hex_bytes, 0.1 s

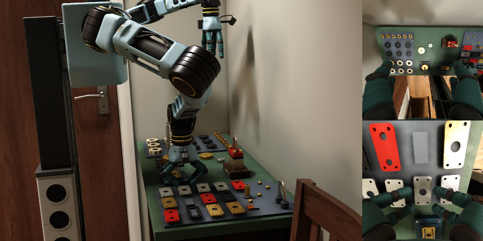R -15 475 1264, 0 100 0, -99 0 -11, 32, tips 19 -24 109, 19 24 109, -19 24 109, -19 -24 109. L 108 113 1635, 0 100 0, 14 0 -99, 112, tips 19 66 131, 19 -66 131, -19 -66 131, -19 66 131. Base. Camera 1305, -1 21 98, 100 5 0

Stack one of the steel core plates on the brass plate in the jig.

803802828800800800B72800800800800800800800800800800800800800800800800800800000800800800800800800800800800800800800800800800
